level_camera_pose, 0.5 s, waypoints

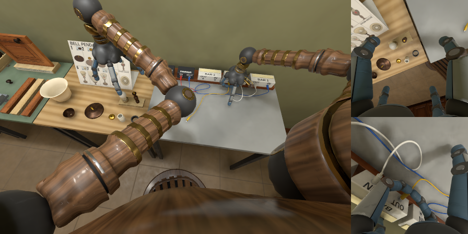R 373 762 645, 2 99 12, -99 0 15, 0, tips 0 -4 162, 133 0 168, 0 16 162, -141 0 162. L -278 513 514, 0 100 0, 98 0 18, 195, tips 0 110 179, 110 0 179, 0 -110 179, -110 0 179. Base. Camera 800, 0 88 47, 100 0 0
R593691411502599512401500515000t500500500i500500500m500500500r500500500 L431628379500600500598500518195t500500500i500500500m500500500r500500500 B500500500

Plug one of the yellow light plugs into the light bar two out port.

R593691412502599510401501515000t500501500i501500499m499498499r503500502
